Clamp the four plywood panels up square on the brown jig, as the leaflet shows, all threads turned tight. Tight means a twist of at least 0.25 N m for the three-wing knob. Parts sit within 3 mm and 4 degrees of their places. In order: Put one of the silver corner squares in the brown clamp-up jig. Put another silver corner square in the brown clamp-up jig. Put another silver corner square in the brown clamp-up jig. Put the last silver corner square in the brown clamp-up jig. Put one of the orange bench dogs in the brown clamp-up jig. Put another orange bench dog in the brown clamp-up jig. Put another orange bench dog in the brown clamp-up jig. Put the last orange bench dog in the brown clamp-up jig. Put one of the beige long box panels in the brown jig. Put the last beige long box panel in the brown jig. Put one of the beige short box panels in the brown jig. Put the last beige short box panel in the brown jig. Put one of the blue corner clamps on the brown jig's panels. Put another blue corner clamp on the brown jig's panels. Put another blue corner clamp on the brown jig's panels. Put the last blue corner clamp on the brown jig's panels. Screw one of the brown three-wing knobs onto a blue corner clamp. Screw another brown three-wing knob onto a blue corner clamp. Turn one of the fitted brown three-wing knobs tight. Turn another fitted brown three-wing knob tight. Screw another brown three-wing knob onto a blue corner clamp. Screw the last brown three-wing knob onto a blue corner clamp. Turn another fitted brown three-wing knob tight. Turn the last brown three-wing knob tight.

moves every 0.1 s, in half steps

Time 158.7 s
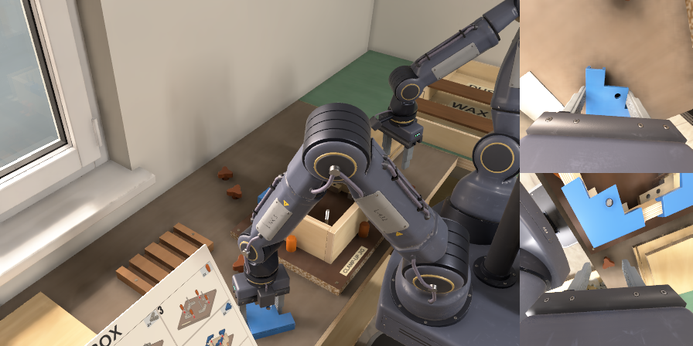C537 R593694526506600504447500585057e649586523 L502728426500600500595499530069e529599404

R566530548495536511500
R561538545496532509500
R552548538497526508500
R529554521499514504500 L500498500
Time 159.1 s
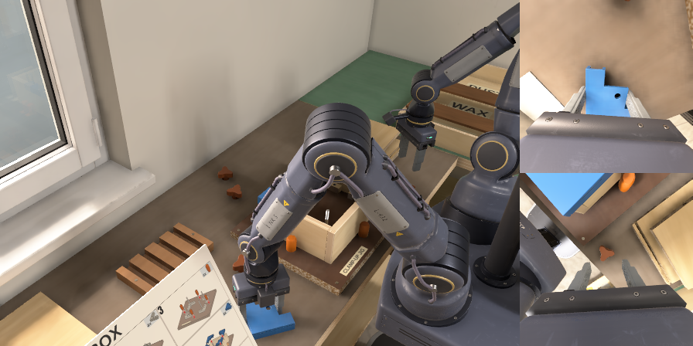C537 R605704536500600500467500594057e655586520 L502728426500600500595500530069e529599404

R512554507500506503500 L500492500
R504540501 L500474500
R503526500 L503452502
L511428508500496500500
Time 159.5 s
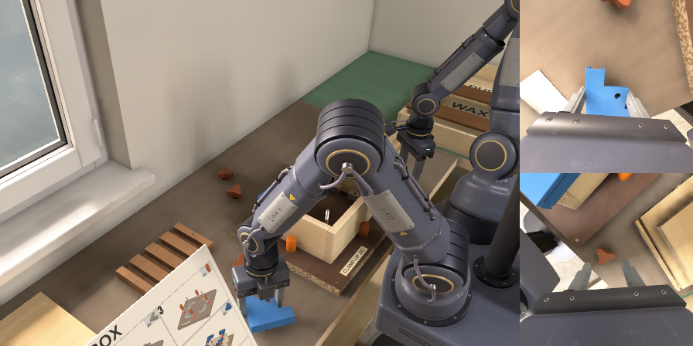C537 R606712536499600500468500595057e649588527 L502720427500600500595500531069e533596402

L519414519500492500500
L529418531500488500500
R500500500 L537424544498484499500
L544438555498480499500
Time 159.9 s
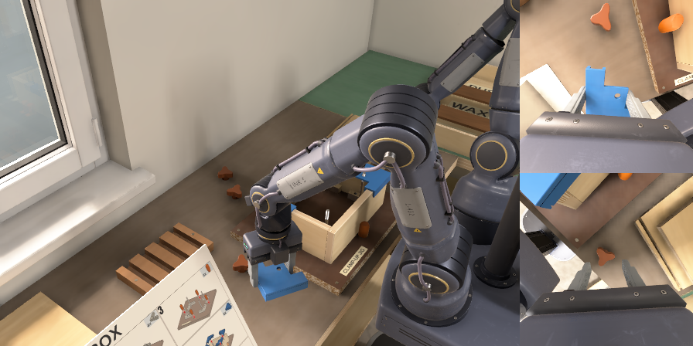C537 R606712536499600500468500595057e649588527 L509703435500600500591500541069e547589398

L550450561500476500500
L556458563500474500500
L558460567501474498500
L557462568501474498500
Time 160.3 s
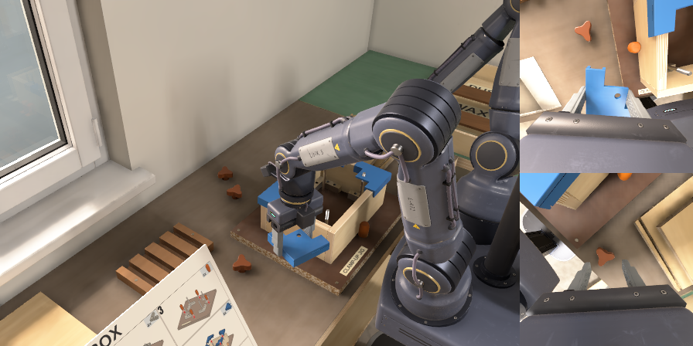C537 R605712536499600500468500595057e648588527 L521694449500600500582500558069e553586398

L555464567500474500500
L557464568500472500500
L557468568501472498500
L559478568501474498500
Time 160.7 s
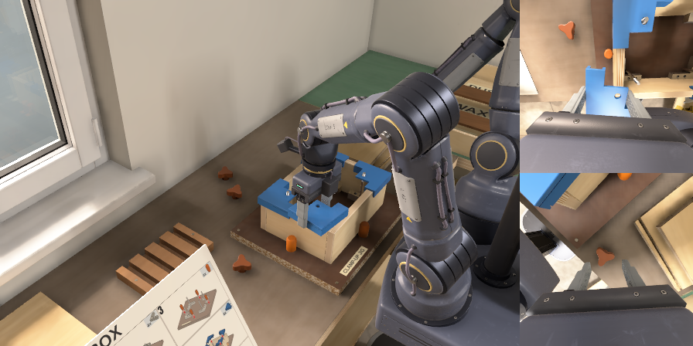C537 R605712536499600500468500595057e648588527 L533687465500600500568500573069e553586401

L554494564502476501500
L535524540502484501500
L515546516501492498500
L505544504
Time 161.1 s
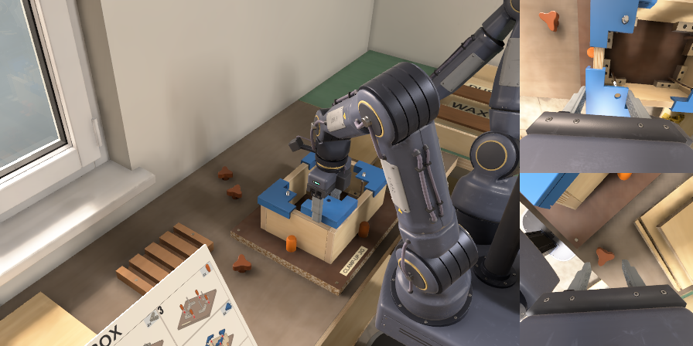C537 R605712536499600500468500595057e648588527 L540693473501600500560500580069e550586411

R501498498 L501528498
hold
hold
hold
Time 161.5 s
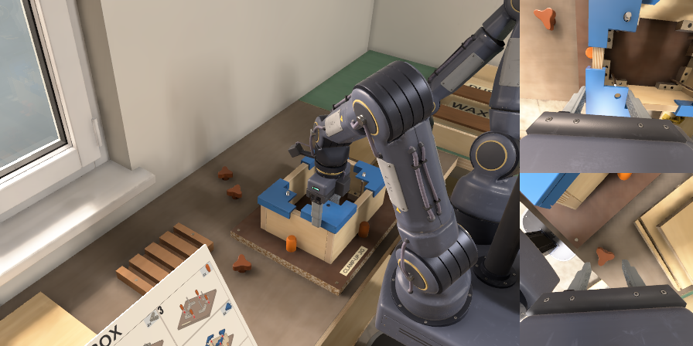C537 R606712536499600500468500595057e649588527 L539695473501600500560500580069e548587413

L500502497
L501506498
L501508498499500502500
L501508498500500503500
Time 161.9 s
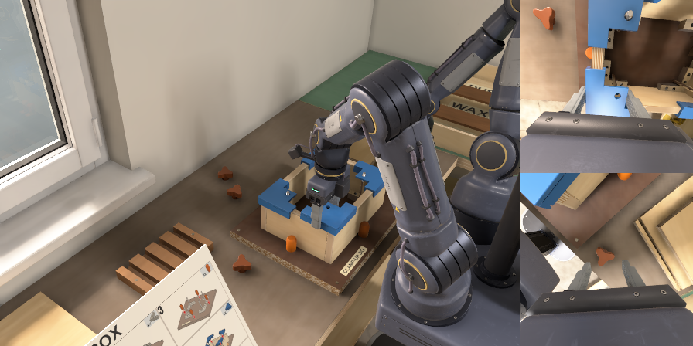C537 R606712536499600500468500595057e649588527 L539697473500600500560500580069e548587414

L501508498
L501508498
L501508498
L501508498
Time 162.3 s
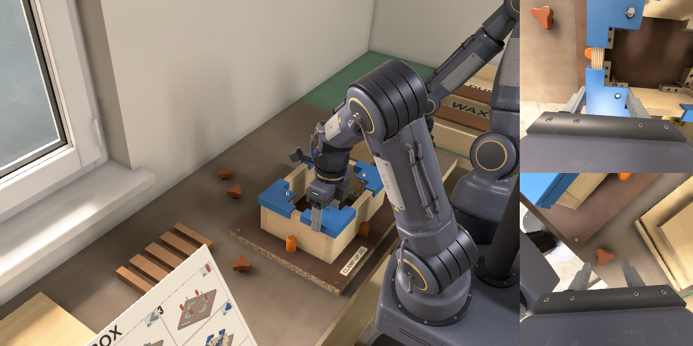C537 R606712536499600500468500595057e649588527 L539699473499600500560500580069e547587415

L501508498
L501510498
L501508498
L501508498
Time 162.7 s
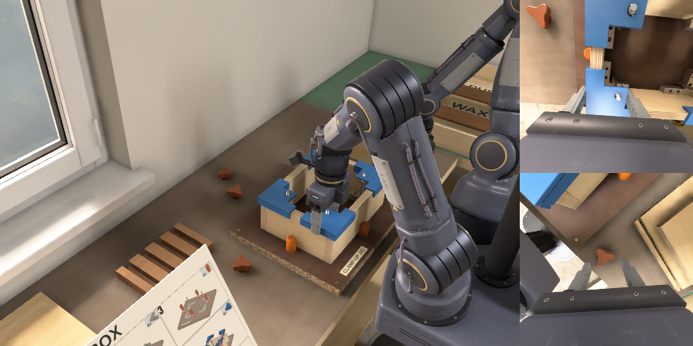C537 R606712536499600500468500595057e649588527 L539701473500600500560500580069e546588417

L501506498
L501498498
hold
hold
hold
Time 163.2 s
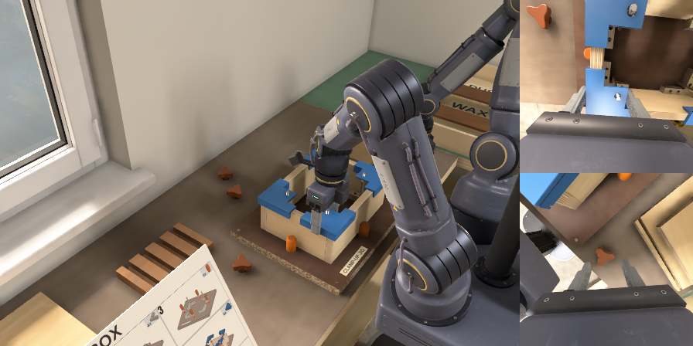C537 R606712536499600500468500595057e649588527 L539701473499600500560500580069e546588417

hold
hold
L501500498500500500512
hold
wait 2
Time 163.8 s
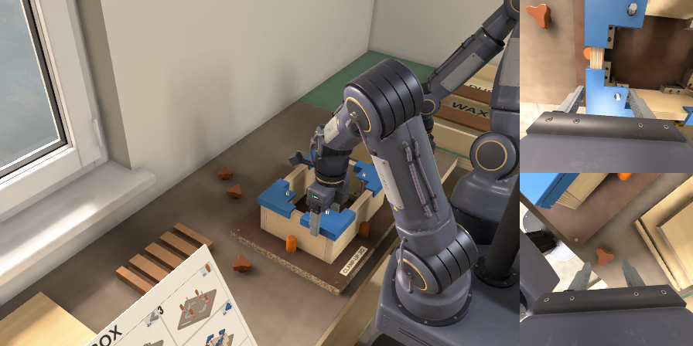C537 R606712536499600500468500595057e649588527 L539701473500600500560500580081e546588417

R501502498 L500496497
R501518498 L500480497
R501536498 L498462499
R501548498 L490442497500494500500
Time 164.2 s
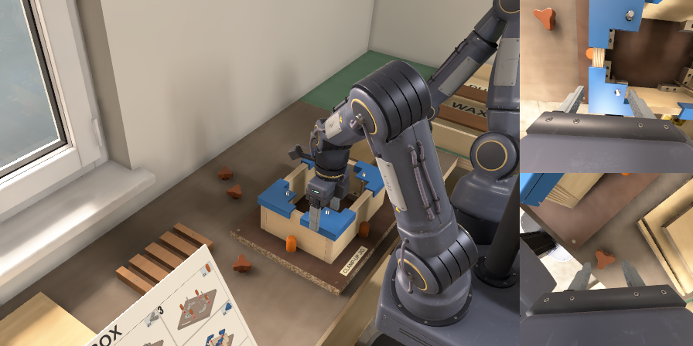C537 R606717536499600500468500595057e645589531 L539696473499600500560500580081e548587414

R501552498501500498500 L473432493500488500476
R501542498 L449450488500478500500
R501528498500500500467 L429472483500470500500
R501514498 L418494480500464500500
